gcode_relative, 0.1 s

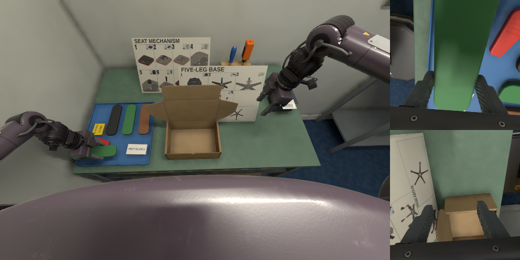R 476 -279 1070, 0 20 -98, -100 0 0, 60. L 373 428 885, 3 -25 -97, 99 10 0, 56. Base. Camera 118 -1 1572, 46 -1 -89, -3 -100 0

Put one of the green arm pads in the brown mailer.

T2 G91 G1 X0.0 Y0.0 Z0.0 A0.0 B0.0 C0.0 S50.3
